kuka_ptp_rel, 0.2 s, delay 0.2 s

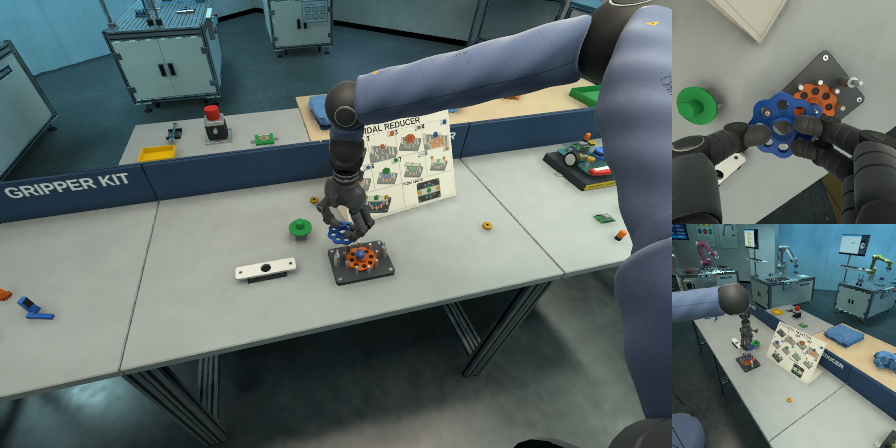R joints 102 36 -115 107 -70 3 -63, 738 -184 115, 2 0 -100, -74 -68 -2, 23, tips 0 -26 159, 15 20 160, -15 19 161. Torso joints 789. Base. Head -13 44. Camera 138 -25 748, 70 -16 -70, -23 -97 0

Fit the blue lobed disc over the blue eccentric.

PTP_REL {A1 -1.20, A2 0.97, A3 -0.60, A4 0.43, A5 0.66, A6 -1.40, A7 -0.59}
GRIP(8.6)
SET_thumb({thumb_x 0.0, thumb_y -2.4, thumb_z 1.6})
SET_middle({middle_x 0.0, middle_y 2.5, middle_z 1.5})
